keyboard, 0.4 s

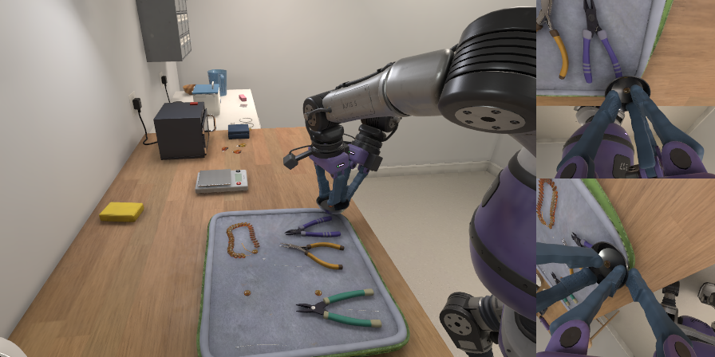R 181 403 640, -37 88 -28, 71 47 52, 3. L 140 381 610, 14 99 10, -43 -3 90, 18. Camera 465, 0 48 88, 100 1 0

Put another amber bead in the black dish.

R> x3 L> a50 r6 s64 k1 e6 j3
